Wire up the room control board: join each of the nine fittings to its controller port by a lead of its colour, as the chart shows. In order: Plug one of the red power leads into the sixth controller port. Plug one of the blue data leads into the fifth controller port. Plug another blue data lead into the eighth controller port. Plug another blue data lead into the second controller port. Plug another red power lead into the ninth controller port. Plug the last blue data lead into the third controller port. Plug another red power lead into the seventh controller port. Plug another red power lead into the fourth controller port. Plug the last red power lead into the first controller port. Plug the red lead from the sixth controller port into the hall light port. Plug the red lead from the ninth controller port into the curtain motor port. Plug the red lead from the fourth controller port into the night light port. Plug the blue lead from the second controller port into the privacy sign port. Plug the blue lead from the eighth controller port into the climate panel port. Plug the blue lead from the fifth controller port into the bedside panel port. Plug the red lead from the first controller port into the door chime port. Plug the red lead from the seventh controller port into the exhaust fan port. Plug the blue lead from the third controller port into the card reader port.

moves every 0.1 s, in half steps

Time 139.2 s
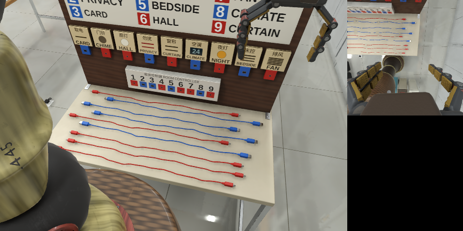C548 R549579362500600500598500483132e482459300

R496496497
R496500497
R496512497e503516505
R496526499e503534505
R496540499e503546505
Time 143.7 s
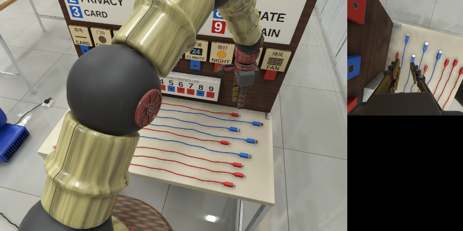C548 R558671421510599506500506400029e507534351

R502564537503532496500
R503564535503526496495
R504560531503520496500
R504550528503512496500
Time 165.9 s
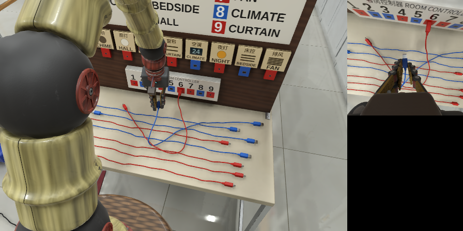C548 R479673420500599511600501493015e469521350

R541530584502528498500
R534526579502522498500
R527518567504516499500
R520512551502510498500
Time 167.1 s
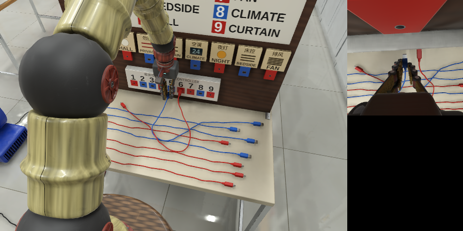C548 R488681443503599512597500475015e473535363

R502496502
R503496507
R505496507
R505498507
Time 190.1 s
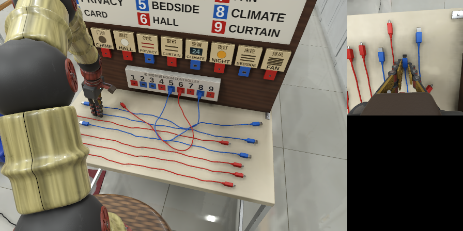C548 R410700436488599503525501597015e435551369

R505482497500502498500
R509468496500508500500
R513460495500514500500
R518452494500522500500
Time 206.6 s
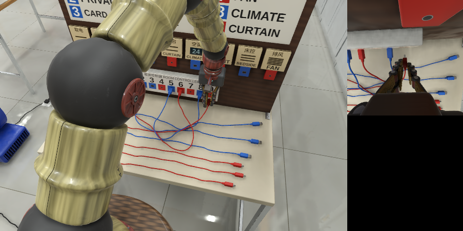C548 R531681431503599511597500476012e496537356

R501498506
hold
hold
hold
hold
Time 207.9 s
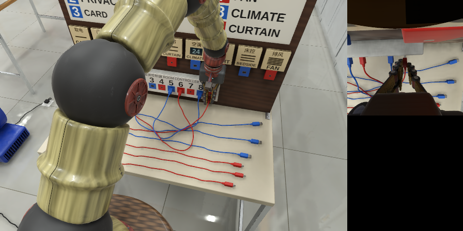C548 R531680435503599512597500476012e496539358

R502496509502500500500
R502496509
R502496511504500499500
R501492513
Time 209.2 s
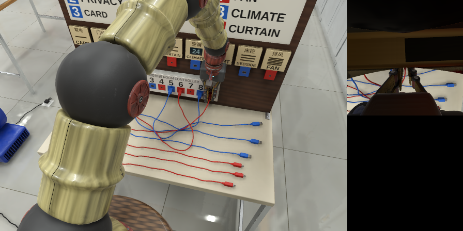C548 R532681438503599512597500476012e497542360

R498494498500500500500
R497498493500498502500
R496498491
hold
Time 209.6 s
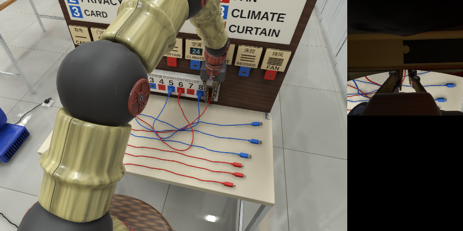C548 R532681438503599513597500477012e497541359

hold
R496494497502500500500
hold
hold
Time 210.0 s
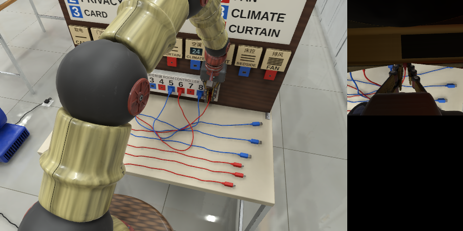C548 R532681438503599514597501477012e497541359

hold
R497494495498500500510
R497494495498500500508
hold
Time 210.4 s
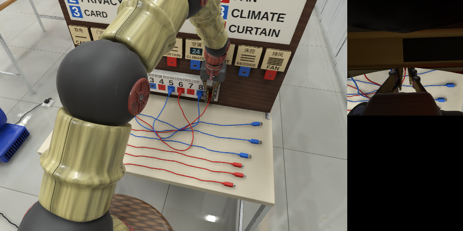C548 R532681438503599512597500477015e497541359

hold
hold
R500498500
hold
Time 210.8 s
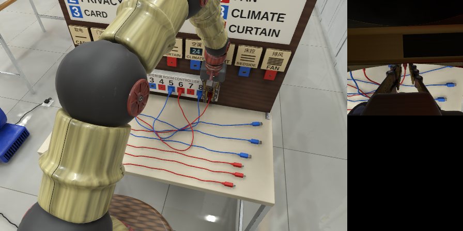C548 R532681438503599513597500477022e497541359

R497492495
R494484489498500500500
R486474481496496499500
R477468473498492500500
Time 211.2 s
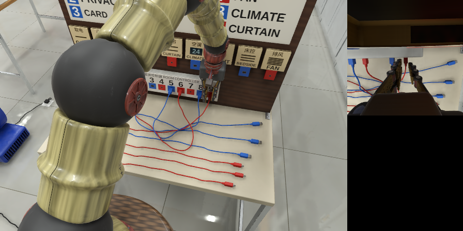C548 R531677436503599511598500479020e496538358

R461466461500484500500
R444466454500476500500
R425472458500470502500
R411482467500468502500
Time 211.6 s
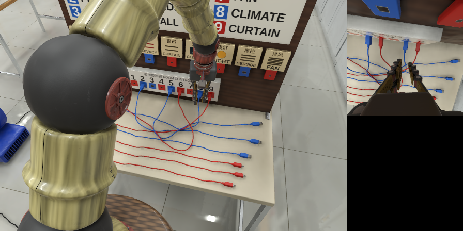C548 R518672427500599512600500496020e490528352

R400492481498466500500
R393498492498466500500
R392500500500466502500
R391500502500466502500
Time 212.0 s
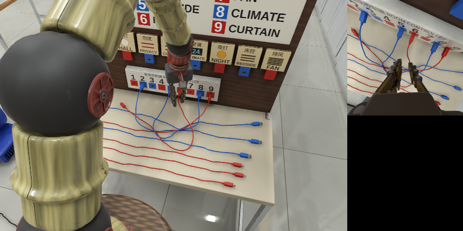C548 R498672425499599511598499518020e480524351

R392500500500466502500
R392500500500466502503
R392500500500464502503
R391500502502464502503
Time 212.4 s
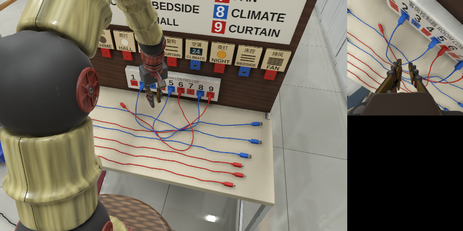C548 R472673426495599510589499546020e468523352

R391500502502466502503
R393500502500466502503
R394500500500466502500
R394500500500466502500
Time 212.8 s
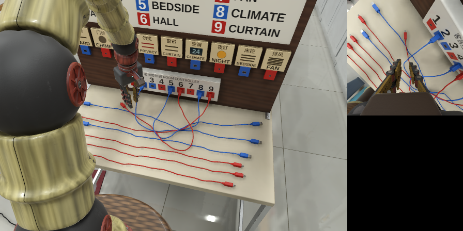C548 R449673426493599509575500566023e457524353

R394500500502466502500
R393500502502466502500
R394504498500466502500
R394506498500466502500
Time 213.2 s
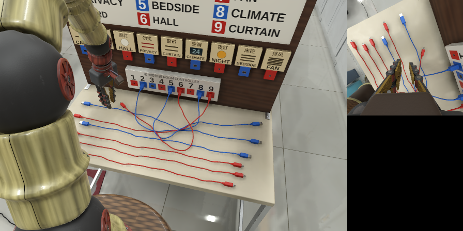C548 R429674427491599507558499581023e445526354

R397512493500464502500
R402520488502466502500
R416536482502468502500
R428548481502472502500
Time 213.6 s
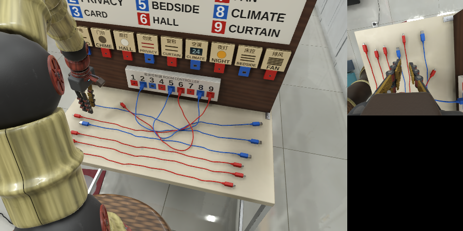C548 R406681424490599504534500594023e434531356

R448556483500480502500
R468552485500486502500
R486540491
R497526495
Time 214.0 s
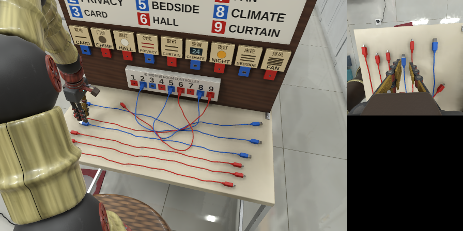C548 R400691422489599503526500597023e429539359

R502512498502500502500
R503502496
hold
hold
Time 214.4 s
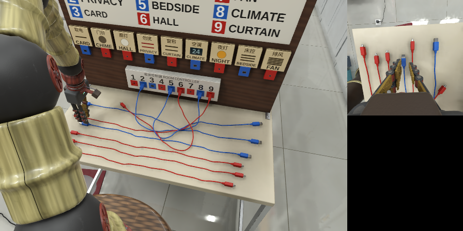C548 R400693422488599503525500597023e428540360

hold
hold
R502496498
R504496499
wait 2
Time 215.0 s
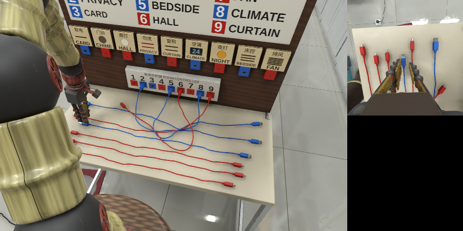C548 R400693422488599503525500597023e429540360

hold
R503502495
R504506493
R504514491
R502518490
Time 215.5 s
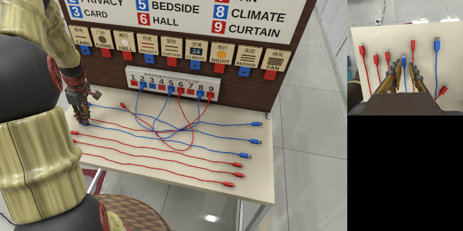C548 R401695421488599503526500597023e429541360

R502522490
R501520494
R503514496
R503508496
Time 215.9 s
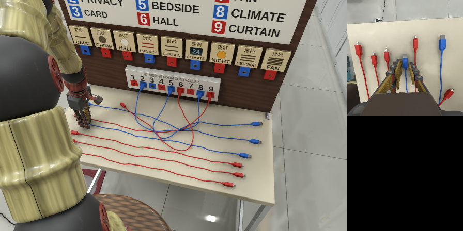C548 R401700420488599503526500597023e428544362

hold
hold
R500498498500500500477
hold
hold
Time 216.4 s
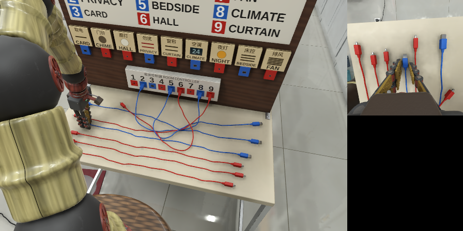C548 R401700420489599503526500597023e428545362

hold
hold
hold
hold
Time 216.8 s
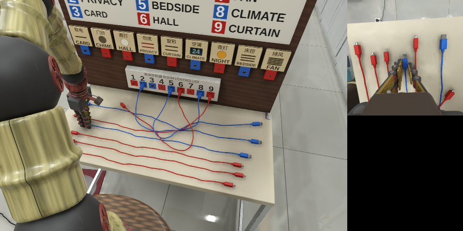C548 R401700420488599503526500597016e428545362

hold
hold
hold
R505490497500502500500
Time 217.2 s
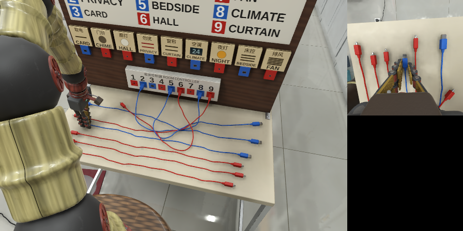C548 R401700420488599503526500597015e428545362

R507478495
R511460488500506500500
R516444481500512500500
R522424472500520500500
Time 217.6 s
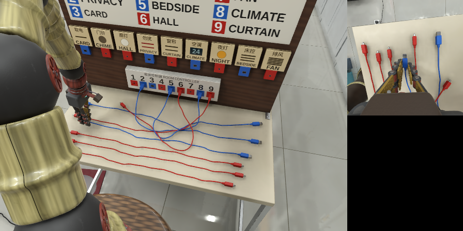C548 R403692418489599504532500595015e430538359

R528412465500526500500
R531410458498532500500
R535414452498534500500
R542422446498534500500
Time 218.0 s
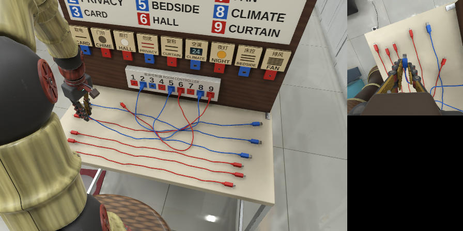C548 R410673409489599508553499585015e435522346

R548430437498534500500
R554440430498536500500
R558448426498536500500
R560454429496534499500
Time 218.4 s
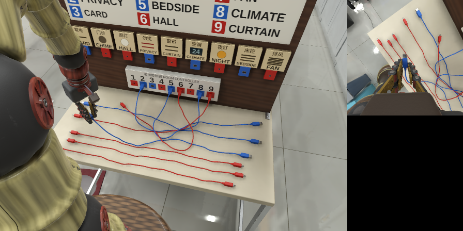C548 R421662394491599510573500569015e442509331

R560460437496534499500
R561472464498536498500
R561488492498536498500
R559508529498534500500
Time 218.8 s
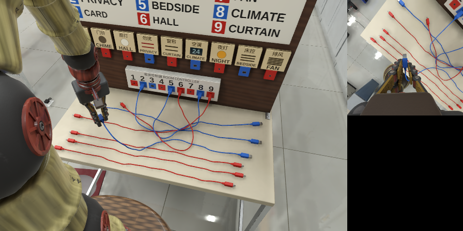C548 R434657389494599511588500548015e448503322

R559522558498536500500
R560530574498536498500
R559532578500534498500
R559532580502534498500
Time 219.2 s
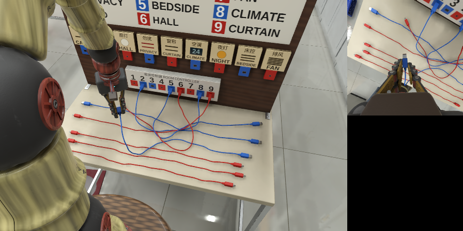C548 R446664405496599510597501524015e452510335

R559532580504536499500
R556532581502536498500
R552534583502534498500
R549534586502534498500
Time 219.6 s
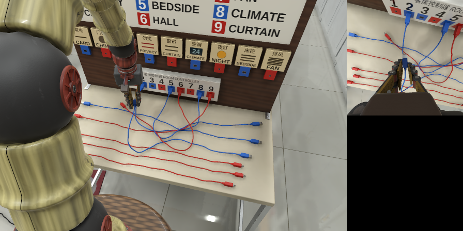C548 R457672423500599511600501499015e457520349

R545534587502534498500
R540530582502530498500
R535526577502524498500
R527518565502516498500
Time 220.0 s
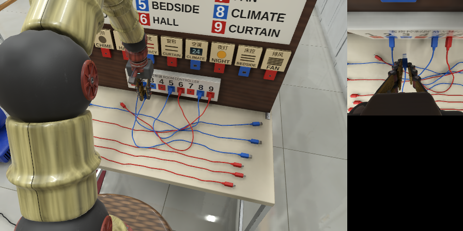C548 R465679441502599510598500479015e460532360

R520512551502510498500
R511506535
R506502520502502500500
hold
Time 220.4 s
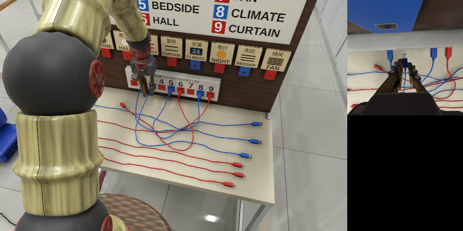C548 R467681448503599511597500475015e461537365

R502496500502500500500
R502496498
hold
hold
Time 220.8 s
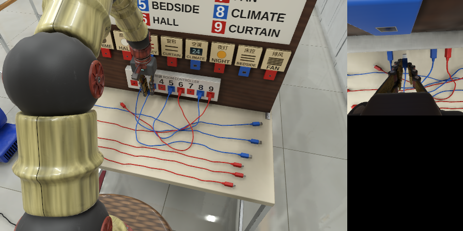C548 R467681448503599512597500475015e461537365

hold
hold
R502496502
R503496505
R505496507
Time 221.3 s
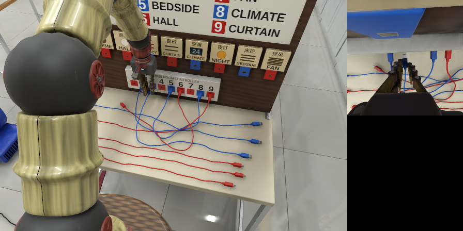C548 R467680449503599512597500475015e461538366

R505498507
R505498507
R505496507
R504494509
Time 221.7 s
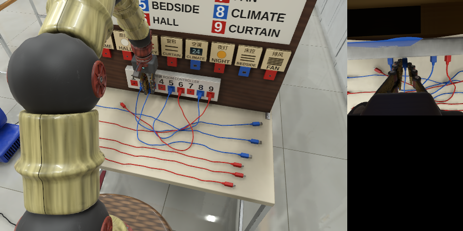C548 R468681451503599512597500475015e462539367

R504494509502500500500
R504494511
R505492513
R505492515504500499500
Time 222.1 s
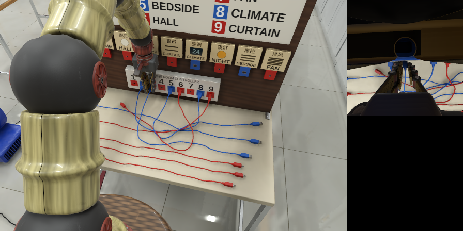C548 R468681453503599511597500475015e462541368

R505490515506500499500
R506490518
R508488522506500499500
R506488522
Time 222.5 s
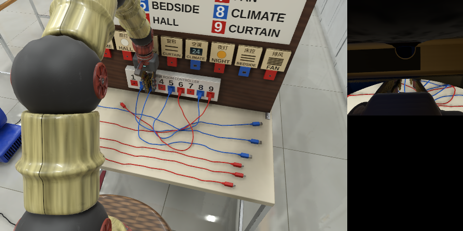C548 R468681454503599511597500476015e462542368

hold
R504488511
R505490507504500499500
R504492503502500500500
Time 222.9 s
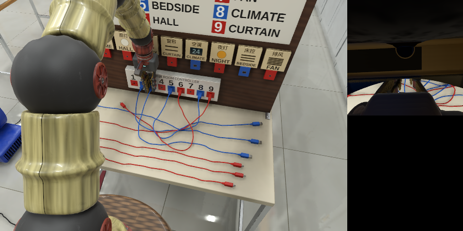C548 R468681454503599512597500476015e462542368

R502494498
R501498494500502500500
R500498492498502500500
hold
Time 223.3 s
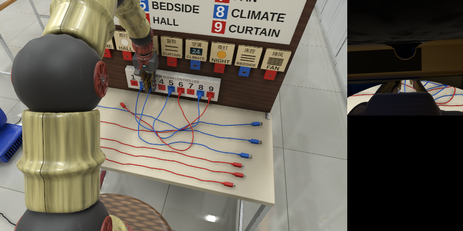C548 R468681454503599511597500475015e462541368

hold
hold
R502498490498500500510
R502498490498500500508
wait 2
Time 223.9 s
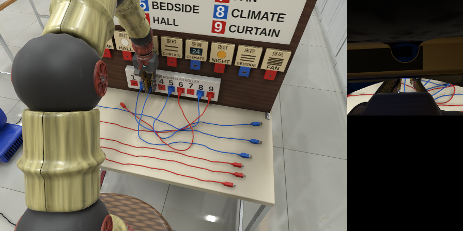C548 R468681453503599511597499475019e462541368

R502498492
hold
R500496498
R501490496
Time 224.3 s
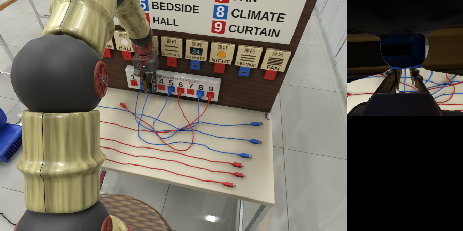C548 R468681453503599510597499475023e462541368

R502478488500502500500
R503470474500506500500
R509464459500512502500
R518464443500520502500
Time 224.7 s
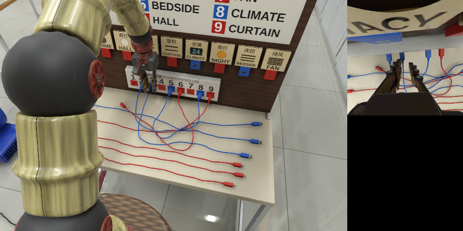C548 R469675447503599510595500469023e462535364

R531468431500528500500
R543478423500534500500
R555486424500536500500
R569496427500536500500
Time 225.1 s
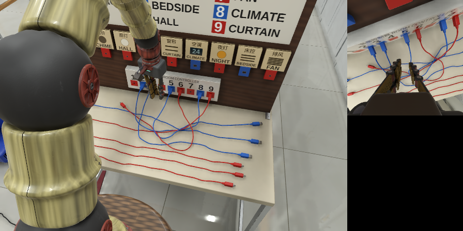C548 R477671433506599510586500449023e466526355

R578500433498536500500
R580502433498538500500
R582500433500538498500
R582500433500538498500
